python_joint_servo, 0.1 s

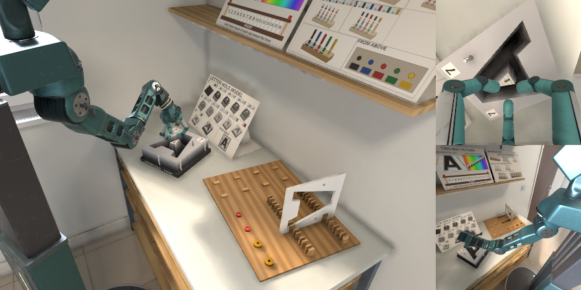R joints -22 38 76 -40 -101 -113, 580 124 960, 2 1 -100, -54 84 0, 32, tips 0 -25 137, 21 12 136, -21 12 136. Torso joints 724. Base. Camera -273 -758 1713, 67 49 -55, 60 -80 1
arm.servo_j([-0.379, 0.671, 1.329, -0.699, -1.766, -1.974])
arm.gripper.move(0.032)
arm.move_thumb(0.000, -0.025, 0.137)
arm.move_index(0.021, 0.012, 0.136)
arm.move_middle(-0.021, 0.012, 0.136)
torso.move(0.724)
base.move(0.000, 0.000, 0.000)

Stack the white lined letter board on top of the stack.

arm.servo_j([-0.379, 0.683, 1.344, -0.703, -1.788, -1.994])
arm.gripper.move(0.033)
arm.move_index(0.021, 0.013, 0.136)
arm.move_middle(-0.022, 0.012, 0.136)
